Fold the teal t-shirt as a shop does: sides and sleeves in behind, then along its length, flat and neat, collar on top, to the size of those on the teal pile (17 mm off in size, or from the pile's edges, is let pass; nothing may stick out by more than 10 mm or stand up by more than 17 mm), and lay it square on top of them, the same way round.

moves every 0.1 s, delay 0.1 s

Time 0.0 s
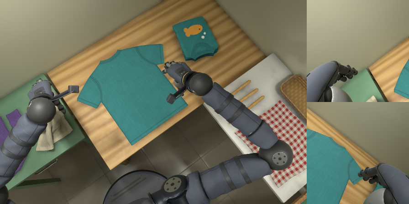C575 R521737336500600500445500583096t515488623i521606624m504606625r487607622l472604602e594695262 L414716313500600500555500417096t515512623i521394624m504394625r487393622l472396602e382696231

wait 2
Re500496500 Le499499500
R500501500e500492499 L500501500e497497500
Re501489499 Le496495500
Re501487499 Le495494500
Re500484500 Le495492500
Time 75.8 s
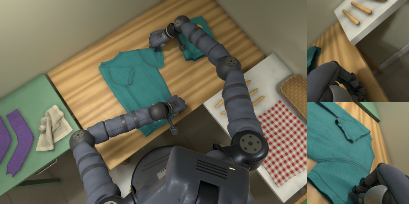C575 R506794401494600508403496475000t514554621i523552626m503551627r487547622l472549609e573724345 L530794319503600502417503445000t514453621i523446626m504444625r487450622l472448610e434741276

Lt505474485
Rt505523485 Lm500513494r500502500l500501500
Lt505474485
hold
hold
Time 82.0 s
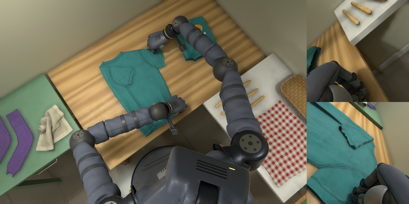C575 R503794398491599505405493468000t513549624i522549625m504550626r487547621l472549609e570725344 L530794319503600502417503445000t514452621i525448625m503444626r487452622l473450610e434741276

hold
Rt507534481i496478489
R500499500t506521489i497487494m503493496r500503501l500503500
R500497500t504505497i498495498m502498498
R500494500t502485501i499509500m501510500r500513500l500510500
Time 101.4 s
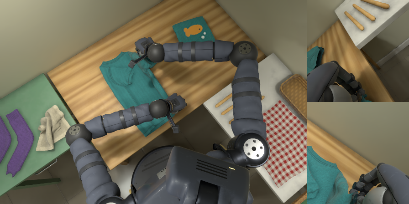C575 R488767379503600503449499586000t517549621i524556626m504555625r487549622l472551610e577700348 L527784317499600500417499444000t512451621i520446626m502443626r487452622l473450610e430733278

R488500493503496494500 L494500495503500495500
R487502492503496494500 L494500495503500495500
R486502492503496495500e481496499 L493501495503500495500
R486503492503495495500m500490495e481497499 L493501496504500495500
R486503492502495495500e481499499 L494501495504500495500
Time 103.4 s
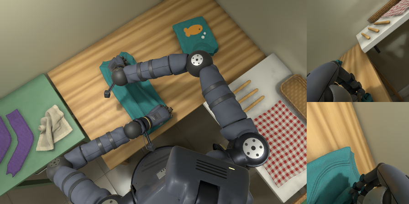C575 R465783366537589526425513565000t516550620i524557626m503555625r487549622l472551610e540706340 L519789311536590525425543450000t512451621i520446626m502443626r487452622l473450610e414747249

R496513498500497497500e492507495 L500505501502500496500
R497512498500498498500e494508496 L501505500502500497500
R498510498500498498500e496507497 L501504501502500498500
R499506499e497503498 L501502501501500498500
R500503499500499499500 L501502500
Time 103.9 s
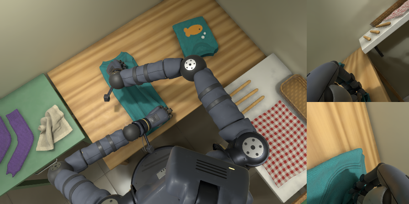C575 R463788365541587527423516562000t516550620i524557626m503555625r487549622l472551610e537709338 L519791312540587528427549452000t512451621i520446626m502443626r487452622l473450610e414749247

R500501500
hold
hold
hold
Rt503521488i496479491m502491496 L500499500499500502500t507478488i499519491m503512494r500499500
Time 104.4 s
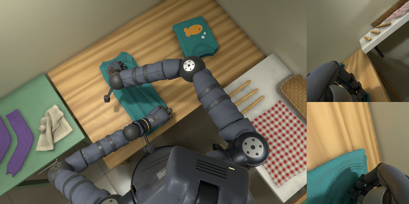C575 R463789365541587528423517561000t516550620i524557626m503555625r487549622l472551610e536709338 L519792312541587528428550452000t512451620i520446626m502443626r487452622l473450610e414749247

Rt501508496i496488495m502496498r500504500l500504500 L500499500497500504500t505491496i500510495m502507496r500495500l499495500
Rt500491503i499498498m501502500r500508500l500506500 L501499500497500505500t502507502i499499499m501501498r500490500l500493500
Rt500485504i501501499m501504500l500508500 L500499500497500505500t501513504i498496500m500499499r500490500l499489500
R500499500t499481504i500501498m501505500r500508500 L499499499497500505500t502518504i499493500m501497499r500492500l500494500
Rt500484502m500505500l500506500 L498500499496500506500t502516503i499494500l500494500
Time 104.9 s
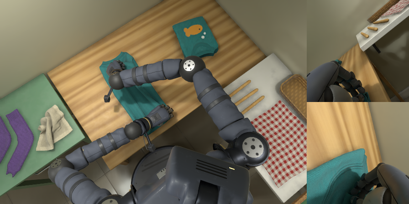C575 R463789365541587528423517561003t515540623i521558625m504558625r487556622l472558610e536709338 L519792311535591524425542450002t514460623i521443625m504442625r487442622l472441610e415747249

R500499500t500492501i500504500m500504500r500505500l500506500 L499499499496500506500t500508501m500496500r500496500l501495500
Ri500505500m500504500r500505500l500506500 L500499499496500505500i500497500m500496500r500496500l500495500
R501499500l500504500 L499499499497500505500i500498500r500496500l500496500
Rt500498499i500504500m500504500r500504500l500504500 L498499499497500505500t500502500i501497500m500496500r500496500l500497500
R500499500r500503500 L499499499496500505500i500497500l500497500
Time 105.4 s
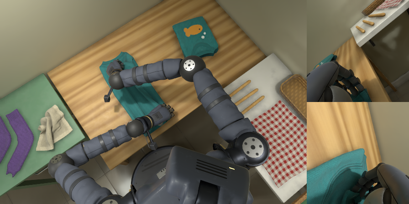C575 R463789365541587528423517561020t515529625i521564625m504564625r487564622l472566610e536709338 L518791311525595518421531447019t515471625i521436625m504436625r487436622l472434610e415745254

R500498500t500499500 L500499499496500505500
R500496500 L500497500i500499500
R500493500 L500496500
R500490499 L500493500
R500488499 L500493500
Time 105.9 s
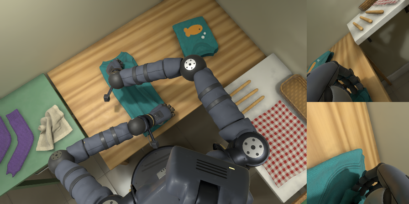C575 R463787365541587528423517561024t515528624i521566625m504566625r487567622l472568610e537708338 L517790310520597514420524446023t515472625i521434625m504434625r487433622l472431610e416742257

R500491500500499500500 L500495500500500501500
R501495501499498500500 L500497500499500502500
R503497502497496500500 L501497501498500502500
R504495503496494501500 L501497501498500503500
R506493503495492502500 L501496501498500504500
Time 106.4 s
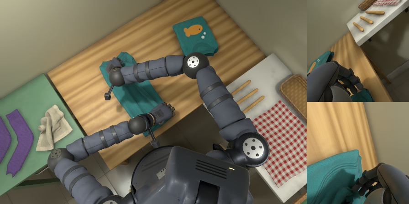C575 R464783365540588527420518557024t515528624i521566625m504567625r487567622l472568610e539706340 L517788310518598512419521445023t515472625i521434625m504434625r487433622l472431610e416741259

R507491503494491502500 L501495501497500505500
R508491503493490502500 L501495501497500505500
R508492504493490502500 L501495501497500505500
R508494504492490502500 L501496501497500504500
R508496504493489502500e518496505 L500496502497500504500
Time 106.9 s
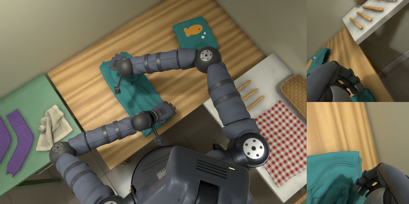C575 R467779367532592523411521540024t515528624i521566625m504567625r487567622l472568610e549703344 L517785311509599507418511445023t515472625i521434625m504434625r487433622l472431610e418737264

R509498504494489502500e518498505 L500497501
R509499504494489502500 L501499500499500502500
R509500503494489502500 Le500499504
R509498504495489503500 L500497501
R510501503496488503500
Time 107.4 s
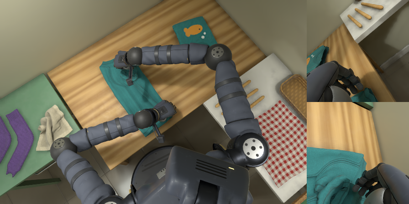C575 R472778369524595518404521519024t515528624i521566625m504567625r487567622l472568610e558703347 L517784311505600504417507444023t515472625i521434625m504434625r487433622l472431610e419735268

R510500503496488503500
R510499504496489503500
R510500504496489502500
R511500504495488502500
R511500504495488503500
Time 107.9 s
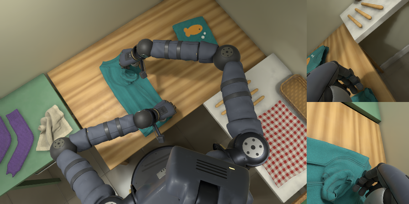C575 R477778371515598515401516496024t515528624i521566625m504567625r487567622l472568610e567707348 L517784311505600504417507444023t515472625i521434625m504434625r487433622l472431610e419734268

R511501504496488503500
R511500504496488503500
R511500504496488502500
R511500504496488502500
R511501504495488502500
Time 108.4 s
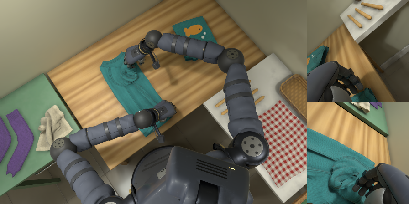C575 R482778372508599510404510473024t515528624i521566625m504567625r487567622l472568610e572712347 L517784311505600504417507444023t515472625i521434625m504434625r487433622l472431610e419734268

R512501505495489503500
R512501504496489503500
R512501504496489502500
R510501504497490502500
R508500503497492501500
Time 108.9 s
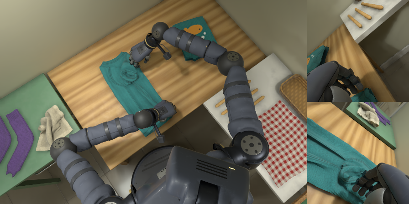C575 R488779375501600502412502453024t515528624i521566625m504567625r487567622l472568610e573717346 L517784311505600504417507444023t515472625i521434625m504434625r487433622l472431610e419734268

R505500501498495501500
R503500501499497501500
hold
hold
hold
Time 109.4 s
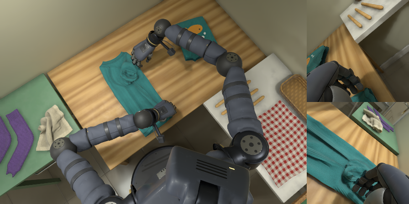C575 R490779375499600500415500447024t515528624i521566625m504567625r487567622l472568610e572718346 L517784311505600504417507444023t515472625i521434625m504434625r487433622l472431610e419734268

R499500498499499501500t500506500i500493500m500496500r500495500l501494500 L500500503499499500500t500493500i500508500m500505500r500506500l500506500
R497500495498499503500i500491500e501500500 L500500506499498501500i500510500
R495502493496499506500t500506500i500496500m500496500r500495500l500494499 L500501511498496503500t500493500i500505500m500505500r500506500l500506500
R494503491494499509500t500504500i500497500m500496500r500495500l500496500 L499502515497494504500t500495500i500504500m500505500r500505500l501505500
R494507490493499511500m500496500l500498500 L499502515497493504500t500498499i500501500m500501500
R494509492493499511500t500503499i500499500m500499500 L500503514497492504500t501491497i500506498m500502499
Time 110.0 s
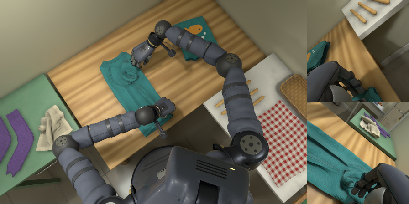C575 R488779372491599494416490446011t515534625i521559625m504562625r487561622l472561609e573721345 L517785315502600501420502440008t515464625i521442626m504440625r487441622l472439610e422734271

R496511493493499511500t501513496i499494498m500498499 L500504511496492505500t500499500i500501500m500502500
R497513495493499511500t500504499i500498500m500499500 L500506508496493505500
R499516497494499509500t501508497i500495498m500497499 L500508505497494504500
R500517499495499507500t501512495i500493497m500496498 L500510503498495503500m500501500
R500516499t499494502i500503501m500499501 L500510501
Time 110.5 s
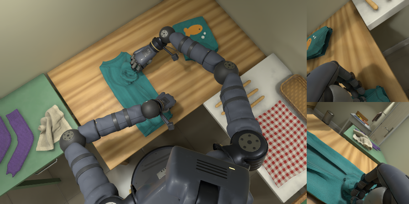C575 R485786369472594482422467447000t516543622i521555625m504558625r487558622l473560609e572731342 L517788320494600494429492430004t515462625i521444626m504443625r487443622l473441610e428734276

R499513500499500501500 L500509500500499500500
R500509500 L500507499
R500505500t500496501i500501500 L500505499
R500503500 L500504500
R500503500 L500503500
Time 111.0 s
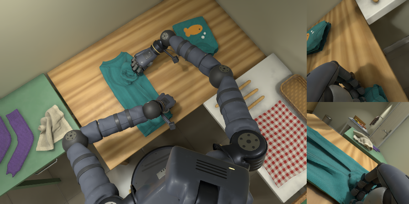C575 R485792368469593479423463448006t515537624i521558625m504557626r487558622l473560609e568734340 L517792320493600493431491428004t515462625i521444626m504444625r487443622l473441610e429737275

L500502500
R500502500 L500502500
hold
Lt500501499
hold
